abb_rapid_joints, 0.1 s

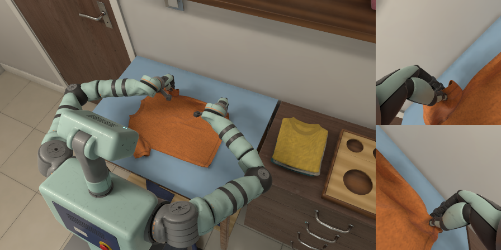R joints 72 46 -53 97 55 -85 87, 650 -121 49, 19 1 -98, 98 5 19, 0, tips 12 33 105, 18 42 106, 3 40 106. L joints 83 51 -63 100 64 -90 100, 647 126 90, 19 1 -98, -98 -6 -20, 0, tips 13 -34 104, 18 -44 106, 3 -39 104. Torso joints 160. Base. Camera -55 -434 1125, 45 32 -83, 46 -88 -10
T_ROB_R: MoveAbsJ [71.5,45.6,-53.0,97.1,55.2,-85.1,86.6], vmax, fine, tool0;
T_ROB_R: g_MoveTo 0.0;
T_ROB_R: Set_thumb [12.3,32.9,105.1];
T_ROB_R: Set_index [18.4,42.2,105.6];
T_ROB_R: Set_middle [2.9,40.3,105.7];
T_ROB_L: MoveAbsJ [83.0,50.7,-63.0,99.6,63.6,-90.3,100.2], vmax, fine, tool0;
T_ROB_L: g_MoveTo 0.0;
T_ROB_L: Set_thumb [12.9,-34.3,104.4];
T_ROB_L: Set_index [18.5,-44.4,106.2];
T_ROB_L: Set_middle [3.2,-38.5,103.8];
Set_torso [160.0];
Set_base [0.0,0.0,0.0];

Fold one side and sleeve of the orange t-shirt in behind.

T_ROB_R: MoveAbsJ [71.3,45.7,-53.0,97.9,54.5,-85.4,87.2], vmax, fine, tool0;
T_ROB_R: Set_thumb [17.8,70.7,81.6];
T_ROB_R: Set_index [14.3,17.0,90.0];
T_ROB_R: Set_middle [5.1,26.3,96.7];
T_ROB_L: MoveAbsJ [82.7,51.2,-62.9,101.3,63.0,-91.0,101.4], vmax, fine, tool0;
T_ROB_L: Set_thumb [17.6,-69.6,82.5];
T_ROB_L: Set_index [14.5,-16.4,90.2];
T_ROB_L: Set_middle [4.6,-29.6,98.0];
Set_base [0.1,-0.1,0.0];
